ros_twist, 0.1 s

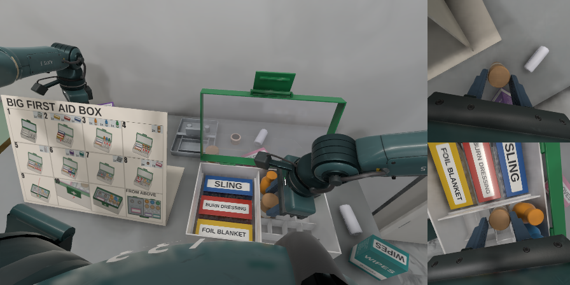R 366 -17 106, 7 27 -96, 96 24 13, 43. L 436 633 97, -22 13 -97, 49 87 1, 43. Base. Head 21 47. Camera 104 28 554, 64 24 -73, 36 -93 0

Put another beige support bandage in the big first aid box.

right_twist: {linear: {x: 0.000, y: 0.000, z: 0.000}, angular: {x: 0.00, y: 0.00, z: 0.00}}
right_gripper: {position: 0.053}
left_twist: {linear: {x: 0.000, y: 0.000, z: 0.000}, angular: {x: 0.00, y: 0.00, z: 0.00}}
left_gripper: {position: 0.038}
cmd_vel: {linear: {x: 0.000, y: 0.000}, angular: {z: 0.00}}
head: {pan: 0.00, tilt: 0.00}
